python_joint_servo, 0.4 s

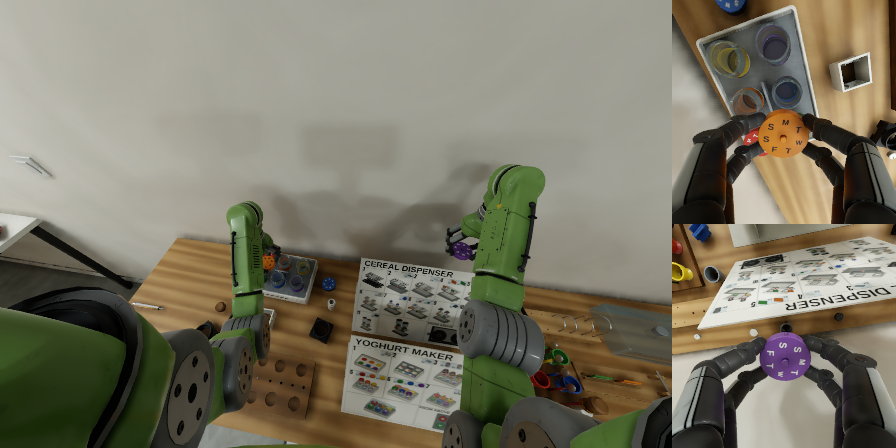R joints 13 -1 84 32 115 154 20, 533 -300 320, 1 0 -100, 13 99 0, 39, tips 19 -26 146, 18 29 146, -18 29 146, -18 -26 146. L joints 18 14 5 98 111 158 73, 477 328 164, -1 0 -100, -94 35 1, 38, tips 18 26 146, 18 -27 146, -18 -29 146, -18 28 146. Torso joints 819. Base. Camera 109 13 882, 63 10 -77, 16 -99 0
right.servo_j([0.227, -0.010, 1.469, 0.554, 2.011, 2.682, 0.345])
right.gripper.move(0.039)
right.move_thumb(0.019, -0.026, 0.146)
right.move_index(0.018, 0.029, 0.146)
right.move_middle(-0.018, 0.029, 0.146)
right.move_ring(-0.018, -0.026, 0.146)
left.servo_j([0.319, 0.236, 0.088, 1.703, 1.944, 2.753, 1.269])
left.gripper.move(0.038)
left.move_thumb(0.018, 0.026, 0.146)
left.move_index(0.018, -0.027, 0.146)
left.move_middle(-0.018, -0.029, 0.146)
left.move_ring(-0.018, 0.028, 0.146)
torso.move(0.819)
base.move(0.000, 0.000, 0.000)

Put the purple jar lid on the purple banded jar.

right.servo_j([0.227, -0.015, 1.475, 0.555, 2.010, 2.684, 0.343])
right.gripper.move(0.024)
right.move_thumb(0.019, 0.004, 0.132)
right.move_index(0.021, -0.014, 0.126)
right.move_middle(-0.015, -0.014, 0.125)
right.move_ring(-0.015, 0.015, 0.125)
left.servo_j([0.262, 0.332, -0.017, 1.655, 2.089, 2.584, 1.627])
left.gripper.move(0.023)
left.move_thumb(0.017, -0.004, 0.133)
left.move_index(0.023, 0.015, 0.125)
left.move_middle(-0.013, 0.014, 0.127)
left.move_ring(-0.013, -0.014, 0.126)
